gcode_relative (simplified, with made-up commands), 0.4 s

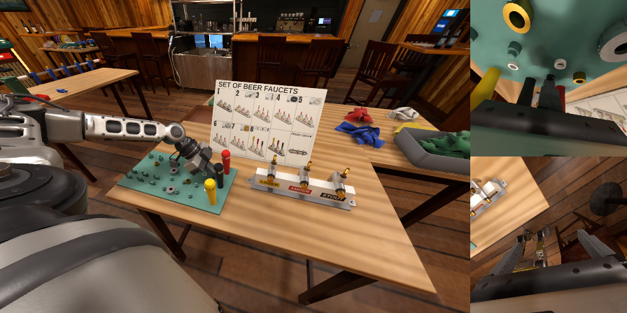R 377 -281 310, 0 0 -100, 0 -100 0, 110. L 386 316 27, 26 -56 -79, 91 42 0, 0. Base. Head 34 42. Camera 109 47 461, 61 42 -67, 57 -82 0

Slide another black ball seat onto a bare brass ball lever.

T2 G91 G1 X-6.3 Y13.3 Z-0.5
